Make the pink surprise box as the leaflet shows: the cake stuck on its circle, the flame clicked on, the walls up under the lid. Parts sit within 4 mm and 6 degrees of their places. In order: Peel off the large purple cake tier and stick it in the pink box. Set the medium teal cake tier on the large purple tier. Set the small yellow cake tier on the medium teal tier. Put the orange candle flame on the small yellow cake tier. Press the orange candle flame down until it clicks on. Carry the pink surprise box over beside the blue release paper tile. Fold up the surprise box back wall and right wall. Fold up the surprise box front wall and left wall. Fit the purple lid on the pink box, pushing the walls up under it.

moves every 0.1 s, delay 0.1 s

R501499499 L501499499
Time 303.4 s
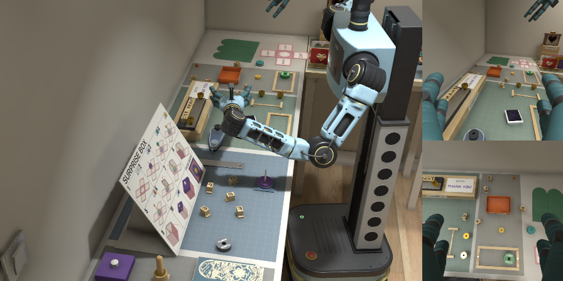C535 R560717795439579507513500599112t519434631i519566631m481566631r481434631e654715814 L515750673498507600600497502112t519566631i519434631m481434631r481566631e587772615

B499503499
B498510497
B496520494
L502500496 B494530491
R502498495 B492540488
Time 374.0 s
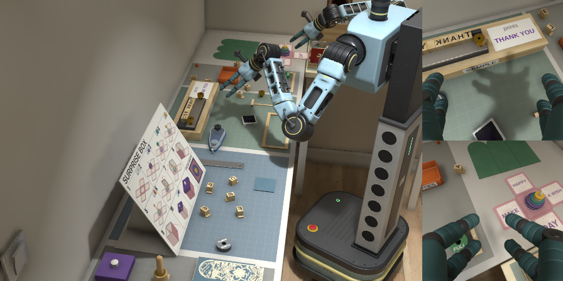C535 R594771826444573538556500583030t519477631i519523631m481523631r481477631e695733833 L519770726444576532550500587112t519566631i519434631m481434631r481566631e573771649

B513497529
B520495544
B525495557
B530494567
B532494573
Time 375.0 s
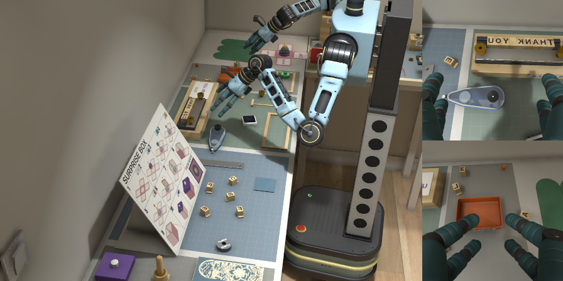C535 R533771808433573513519500598030t519477631i519523631m481523631r481477631e621733855 L505770687436577508511500599112t519566631i519434631m481434631r481566631e585771638

B514497533
B507498518
hold
hold
hold
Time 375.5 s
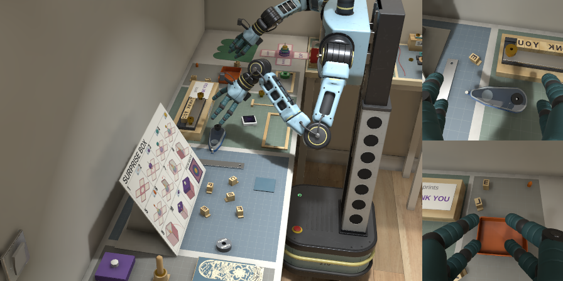C535 R523771802432573507511500599030t519477631i519523631m481523631r481477631e610733856 L504770678436576502503500600112t519566631i519434631m481434631r481566631e588771636

R500500500
hold
hold
hold
R499499502
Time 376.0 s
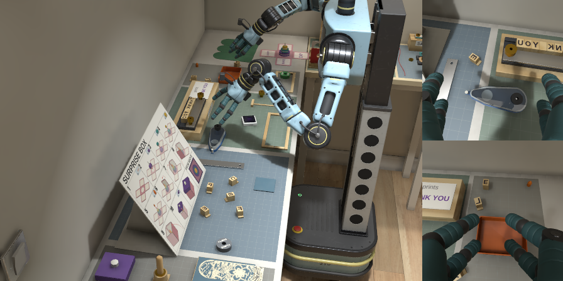C535 R523771802432573507511500599030t519477631i519523631m481523631r481477631e610733856 L504770678436577502503500600112t519566631i519434631m481434631r481566631e588771636

R485500513500501500500
R468502527
R456503537500502500500
R451503542500502500500
R450502544500503501500
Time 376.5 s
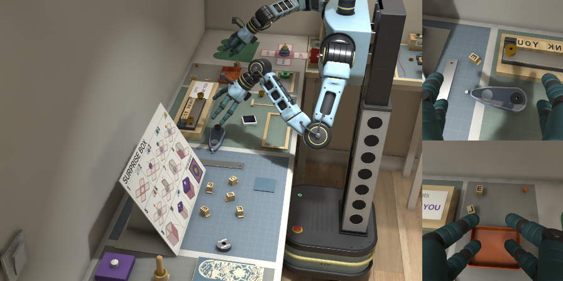C535 R513772810433574508512500599030t519477631i519523631m481523631r481477631e607733855 L504770678436576502503500600112t519566631i519434631m481434631r481566631e588771636

R450502544
R450502544500502501500
R450503543500502501500
R452507541500503501500
R456514537
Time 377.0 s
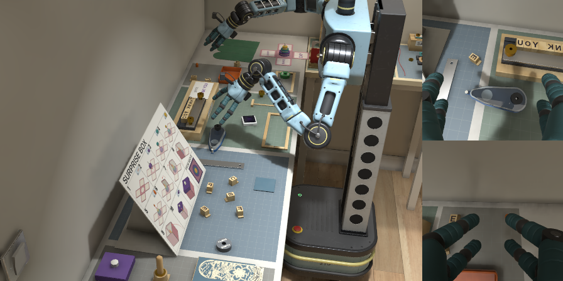C535 R489773829433574510515501599030t519477631i519523631m481523631r481477631e598735851 L504770678436576502503500600112t519566631i519434631m481434631r481566631e588771636

R465525528501502501500
R474535518
R483541510
R489542505
R494532502
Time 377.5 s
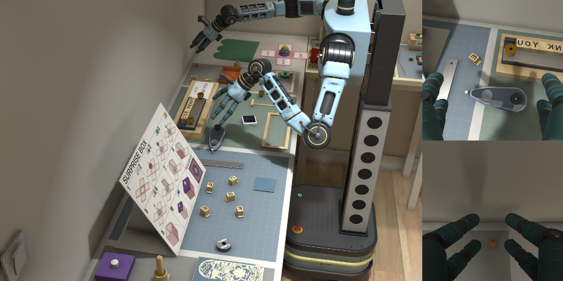C535 R478785837433574511517500599030t519477631i519523631m481523631r481477631e590740845 L504770678436576502503500600112t519566631i519434631m481434631r481566631e588771636

hold
hold
hold
hold
R501512499
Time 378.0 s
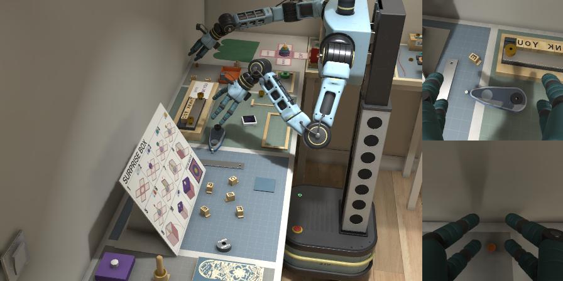C535 R477791837433573512517500599030t519477631i519523631m481523631r481477631e589742844 L504770678436576502503500600112t519566631i519434631m481434631r481566631e588771636

R501523498
R502528498
R502524499
R502515500
hold
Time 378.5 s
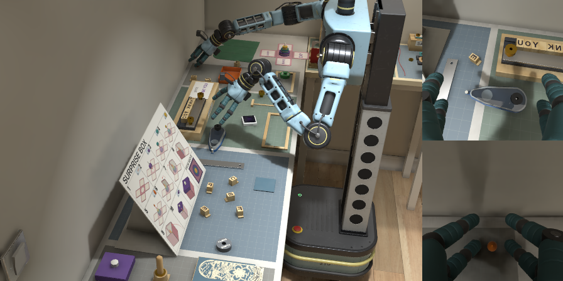C535 R477800837433573512517500599030t519477631i519523631m481523631r481477631e589745842 L504770678436577502503500600112t519566631i519434631m481434631r481566631e588771636

hold
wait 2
Rt500506500i500495500m500495500r500505500
hold
Rt500506500i500494500m500495500r500505500
Rt500506500i500494500m500495500r500505500
